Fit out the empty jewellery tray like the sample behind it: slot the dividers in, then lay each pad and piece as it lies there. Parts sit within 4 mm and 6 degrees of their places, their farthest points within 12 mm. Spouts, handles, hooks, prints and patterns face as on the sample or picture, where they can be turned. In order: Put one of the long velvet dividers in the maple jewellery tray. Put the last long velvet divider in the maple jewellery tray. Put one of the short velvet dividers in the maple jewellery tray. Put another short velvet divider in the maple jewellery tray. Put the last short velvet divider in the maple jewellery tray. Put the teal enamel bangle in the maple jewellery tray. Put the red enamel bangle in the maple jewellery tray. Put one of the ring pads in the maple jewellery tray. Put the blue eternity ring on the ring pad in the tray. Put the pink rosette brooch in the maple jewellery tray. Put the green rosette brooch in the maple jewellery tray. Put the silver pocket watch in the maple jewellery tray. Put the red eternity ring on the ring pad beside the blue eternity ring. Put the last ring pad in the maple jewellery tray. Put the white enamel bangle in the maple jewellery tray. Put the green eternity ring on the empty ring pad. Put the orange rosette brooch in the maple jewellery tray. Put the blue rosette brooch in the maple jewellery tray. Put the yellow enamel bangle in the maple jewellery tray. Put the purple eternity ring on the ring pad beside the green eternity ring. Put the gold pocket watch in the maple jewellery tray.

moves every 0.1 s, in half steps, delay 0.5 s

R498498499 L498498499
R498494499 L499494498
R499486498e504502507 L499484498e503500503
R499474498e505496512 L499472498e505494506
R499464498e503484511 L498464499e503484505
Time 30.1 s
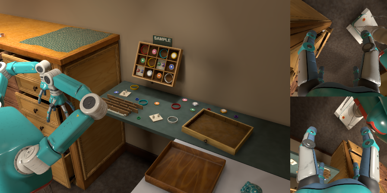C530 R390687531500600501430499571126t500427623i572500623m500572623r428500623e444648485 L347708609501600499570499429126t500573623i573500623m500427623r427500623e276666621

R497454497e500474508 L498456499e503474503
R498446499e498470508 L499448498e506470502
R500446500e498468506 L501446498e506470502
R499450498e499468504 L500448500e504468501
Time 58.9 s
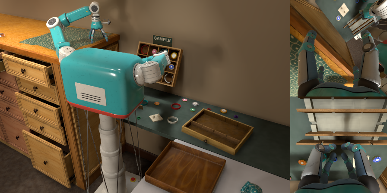C530 R461737665500600500480500598021t500483623i518500623m500518623r482500623e520658636 L416641698501600500590499456126t500573623i573500623m500427623r427500623e350614686

hold
hold
hold
R501514498
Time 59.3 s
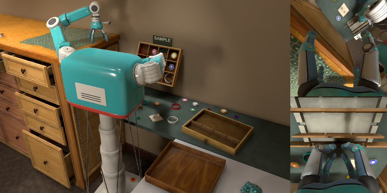C530 R459740666500600500480500598021t500483623i518500623m500518623r482500623e518660636 L416641698501600500590499456126t500573623i573500623m500427623r427500623e350614686

R501532498
R501534498
R501528498
R499516498
R499504498
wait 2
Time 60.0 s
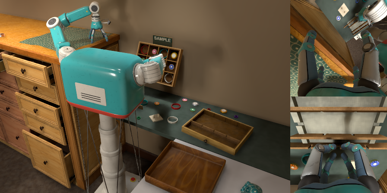C530 R459745666500600500480500598021t500483623i518500623m500518623r482500623e517663635 L416641698501600500590499456126t500573623i573500623m500427623r427500623e350614686

Rt500502500i498500500m500498500r503500500
Rt500505500i496500500m500496500r505500500
Rm500496500r505500500
Rt500505500i496500500m500496500r505500500
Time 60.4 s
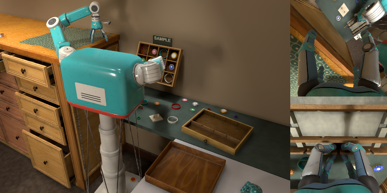C530 R459748666500600500480500598021t500483623i518500623m500518623r482500623e516665635 L416641698501600500590499456126t500573623i573500623m500427623r427500623e350614686

Rt500505500i496500500m500495500r506500500
Rt500503500i496500500r504500500
Rt500499499i495500500r500500499
Rt500504498i496500498m500496498r506500497
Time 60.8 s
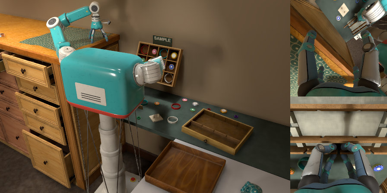C530 R459748666500600500480500598016t500486623i515500623m500515623r485500623e516665635 L416641698501600500590499456126t500573623i573500623m500427623r427500623e350614686

Rt500514492i484500490m500483489r520500488
Rt500522486i474500480m500472479r531500478
Rt500524483i470500475m500468474r534500472
Rt500523484i471500476m500470476r532500473
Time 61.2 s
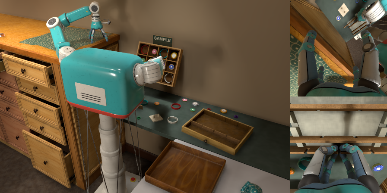C530 R459748666500600500480500598011t500488624i512500624m500512624r488500624e517665635 L416641698501600500590499456126t500573623i573500623m500427623r427500623e350614686

hold
hold
R498476499r532500474
R503454497
R518438489e532456505
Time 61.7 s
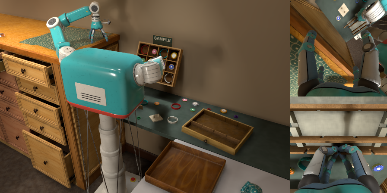C530 R459748666500600500480500598005t500491622i510500622m500510622r491500623e516665635 L416641698501600500590499456126t500573623i573500623m500427623r427500623e350614686

R537436480e552450501
R566454465500502500500e576458489
R589476453501504498500
R598490449
